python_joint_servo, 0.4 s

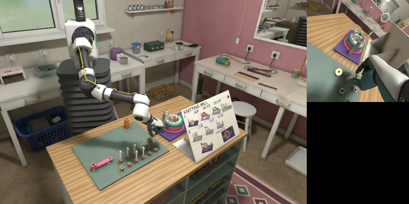R joints 6 58 67 88 -61 -58, 390 -562 896, 0 0 -100, 87 49 0, 5, tips 15 32 124, 15 61 126, 6 44 74, -10 40 66, -21 39 60. Torso joints 446. Base. Camera 224 -1509 1672, 14 85 -51, 99 -15 2
arm.servo_j([0.106, 1.005, 1.176, 1.543, -1.073, -1.012])
arm.gripper.move(0.005)
arm.move_thumb(0.015, 0.032, 0.124)
arm.move_index(0.015, 0.061, 0.126)
arm.move_middle(0.006, 0.044, 0.074)
arm.move_ring(-0.010, 0.040, 0.066)
arm.move_little(-0.021, 0.039, 0.060)
torso.move(0.446)
base.move(0.000, 0.000, 0.000)

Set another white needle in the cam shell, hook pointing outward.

arm.gripper.move(0.000)
arm.move_thumb(0.015, 0.036, 0.124)
arm.move_index(0.016, 0.053, 0.126)
